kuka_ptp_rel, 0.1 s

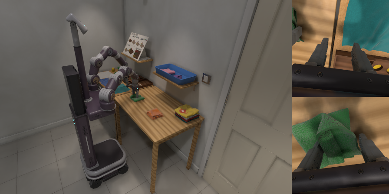R joints -36 61 10 59 0 50 39, 491 124 36, 0 0 -100, 5 100 0, 79. L joints 16 23 25 91 2 38 -17, 464 300 133, 5 -1 -100, 0 100 -1, 52. Torso joints 648. Base. Camera -291 -1288 951, 47 72 -50, 84 -54 2

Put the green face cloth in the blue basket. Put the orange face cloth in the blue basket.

R: PTP_REL {A1 -0.09, A2 0.23, A3 -0.15, A4 -0.30, A5 0.00, A6 0.22, A7 0.09}
